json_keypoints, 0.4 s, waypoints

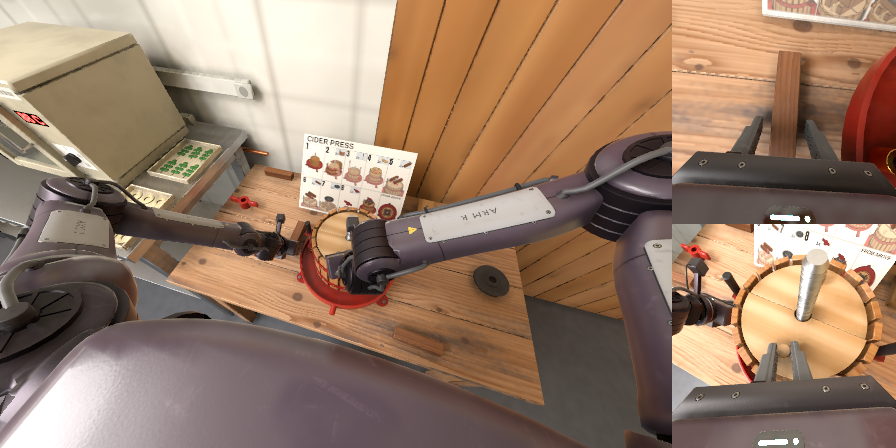R 399 84 943, 53 30 -79, 50 -86 1, 17. L 486 306 745, 54 1 -84, 2 -100 0, 56. Base. Camera 126 24 1476, 55 17 -82, 29 -96 0
{"right": {"points": [335.2, 47.2, 1038.1, 389.6, 99.6, 943.0, 408.2, 67.6, 943.2]}, "left": {"points": [421.0, 304.3, 845.7, 487.0, 267.7, 745.0, 485.4, 343.6, 744.9]}, "base": [0.0, 0.0, 0.000]}

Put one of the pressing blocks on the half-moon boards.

{"right": {"points": [334.9, 46.9, 1035.1, 393.5, 91.9, 940.0, 403.5, 74.6, 940.1]}, "left": {"points": [423.3, 304.9, 842.0, 489.0, 288.2, 741.4, 488.2, 324.2, 741.3]}}
